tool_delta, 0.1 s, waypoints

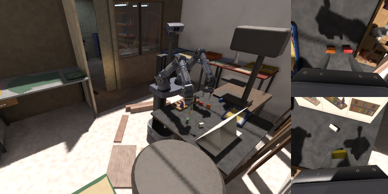R 419 797 1105, 21 97 -15, -58 0 -82, 43. L 668 822 1384, 0 100 0, -75 0 66, 59. Base. Camera 1759, 0 51 86, 100 0 0

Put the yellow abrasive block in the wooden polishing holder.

R477452493505499482495 L484471508500500503500 B500500500
